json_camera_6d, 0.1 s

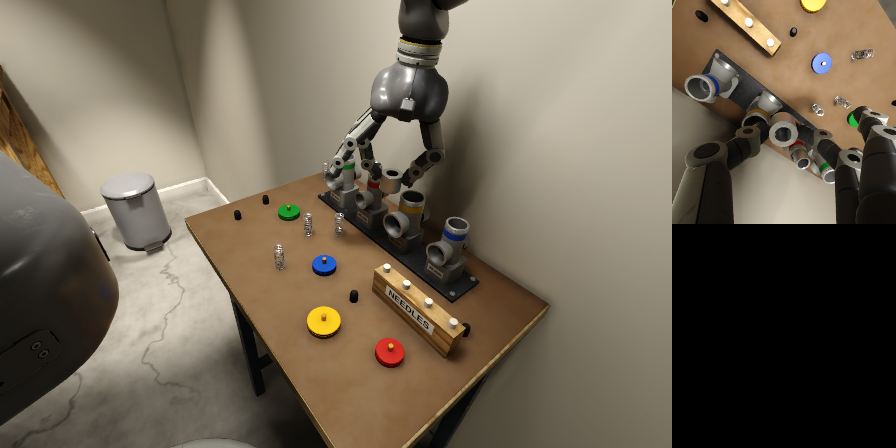R 98 -92 582, -9 78 62, -96 -23 16, 32, tips 0 -30 176, 30 96 176, 0 26 178, -30 101 174. Camera 458, 3 -79 -61
{"arm": {"position": [0.098, -0.092, 0.582], "rotation": [-0.270, 0.582, -0.767, -0.959, -0.235, 0.160], "gripper": 0.032, "thumb": [0.000, -0.030, 0.176], "index": [0.030, 0.096, 0.176], "middle": [0.000, 0.026, 0.178], "ring": [-0.030, 0.101, 0.174]}}

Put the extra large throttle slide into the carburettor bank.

{"arm": {"position": [0.136, -0.095, 0.585], "rotation": [-0.271, 0.582, -0.766, -0.959, -0.231, 0.164], "gripper": 0.018, "thumb": [0.000, -0.021, 0.173], "index": [0.030, 0.095, 0.177], "middle": [0.000, 0.013, 0.174], "ring": [-0.030, 0.098, 0.175]}}
